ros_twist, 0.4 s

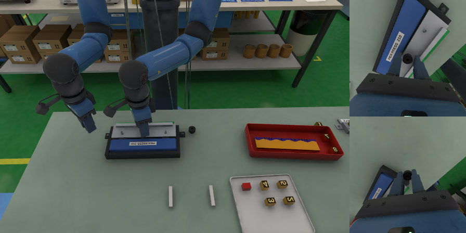R 438 -217 88, 0 0 -100, -69 -73 0, 23. L 433 -41 65, 0 0 -100, -93 -36 0, 33. Base. Camera 889 68 631, -67 0 -74, 0 100 0

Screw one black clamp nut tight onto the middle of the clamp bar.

right_twist: {linear: {x: 0.000, y: 0.000, z: 0.000}, angular: {x: 0.00, y: 0.00, z: 0.00}}
right_gripper: {position: 0.000}
left_twist: {linear: {x: 0.000, y: 0.000, z: -0.001}, angular: {x: -0.01, y: 0.01, z: 0.13}}
left_gripper: {position: 0.000}
cmd_vel: {linear: {x: 0.000, y: 0.000}, angular: {z: 0.000}}
